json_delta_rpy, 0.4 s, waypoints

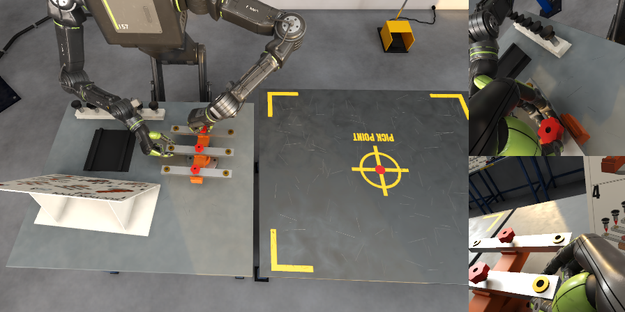R 431 107 81, 2 84 -54, 100 -3 -1, 13, tips 16 26 124, 17 65 125, 6 45 63, -10 43 56, -22 42 51. L 350 221 103, 1 -1 -100, 26 97 0, 24, tips 16 -28 124, 24 -67 125, 5 -66 125, -10 -42 56, -22 -42 51. Base. Camera 897 385 965, -45 -4 -89, -5 100 -3

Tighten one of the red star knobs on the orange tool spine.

{"right": {"position": {"x": -0.3, "y": -0.1, "z": 0.2}, "rotation": {"roll": 0.0, "pitch": 0.0, "yaw": 0.1}, "grip": 0.00, "thumb": {"thumb_x": 3.8, "thumb_y": 34.0, "thumb_z": -14.0}, "index": {"index_x": 4.2, "index_y": -32.1, "index_z": -15.1}, "middle": {"middle_x": 0.0, "middle_y": 0.0, "middle_z": -0.1}, "ring": {"ring_x": -0.2, "ring_y": 0.3, "ring_z": -0.5}, "little": {"little_x": 0.9, "little_y": -1.0, "little_z": 0.8}}, "left": {"position": {"x": -1.4, "y": -2.8, "z": 0.8}, "rotation": {"roll": 0.4, "pitch": 0.3, "yaw": -30.6}, "grip": 0.09, "thumb": {"thumb_x": 1.8, "thumb_y": -33.5, "thumb_z": -14.5}, "index": {"index_x": -2.4, "index_y": 16.8, "index_z": -5.8}, "middle": {"middle_x": 0.7, "middle_y": 15.2, "middle_z": -6.9}, "ring": {"ring_x": -0.1, "ring_y": -0.1, "ring_z": -0.1}, "little": {"little_x": 0.6, "little_y": 0.8, "little_z": 0.6}}}
